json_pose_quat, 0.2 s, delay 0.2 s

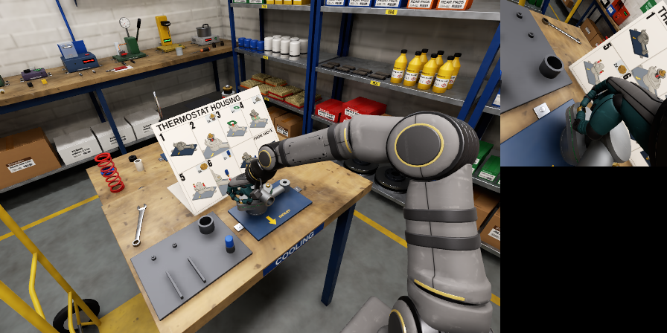R 557 -35 55, 0 0 -100, 95 32 0, 2, tips 13 28 90, 16 49 92, 6 37 56. Base. Camera 96 263 583, 65 -48 -59, -63 -78 -6
{"arm": {"position": [0.557, -0.035, 0.055], "rotation": [0.001, -0.583, -0.812, 0.000], "gripper": 0.002, "thumb": [0.013, 0.028, 0.090], "index": [0.016, 0.049, 0.092], "middle": [0.006, 0.037, 0.056]}, "base": [0.000, 0.000, 0.000]}

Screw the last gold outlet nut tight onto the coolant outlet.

{"arm": {"position": [0.555, -0.036, 0.055], "rotation": [0.001, -0.731, -0.682, 0.000], "gripper": 0.000, "thumb": [0.017, 0.047, 0.079], "index": [0.019, 0.031, 0.079], "middle": [0.006, 0.037, 0.054]}, "base": [0.000, 0.000, -0.001]}
